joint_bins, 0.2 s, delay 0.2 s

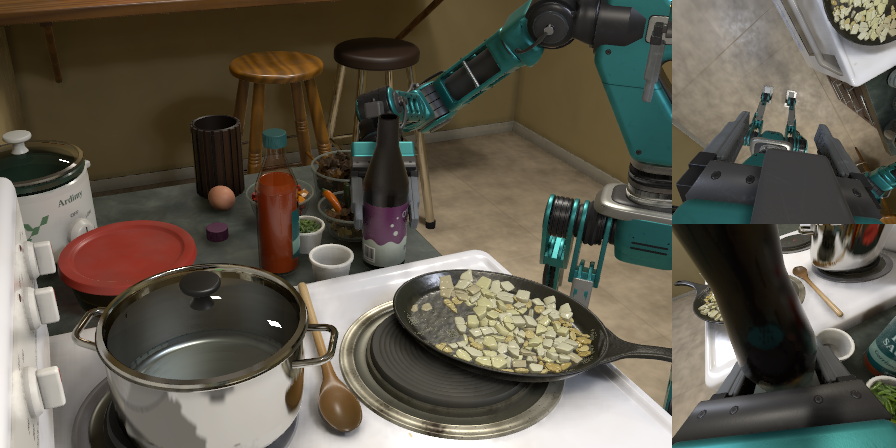R joints -15 45 24 116 -105 54 -27, 457 -371 63, 78 37 -50, 43 -90 0, 69. L joints 112 14 -79 99 -66 102 -90, 347 -6 262, 0 0 -100, 0 -100 0, 94. Torso joints 229. Camera 1327 -65 544, -81 -36 -47, -41 91 0

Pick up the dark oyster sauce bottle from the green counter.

133 138 132 134 129 137 142 161 128 128 128 128 128 128 128 255 128
